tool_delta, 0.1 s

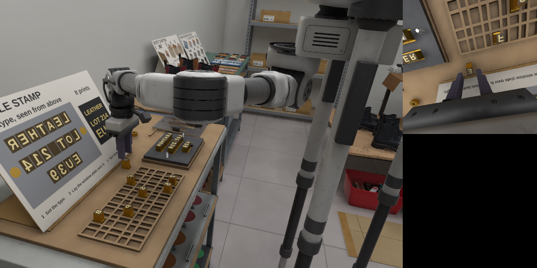R -207 434 785, 1 100 0, -27 1 -96, 30. Base. Camera 502, 3 42 91, 100 -6 0

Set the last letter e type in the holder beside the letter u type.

R498502501500499503500 B500500500
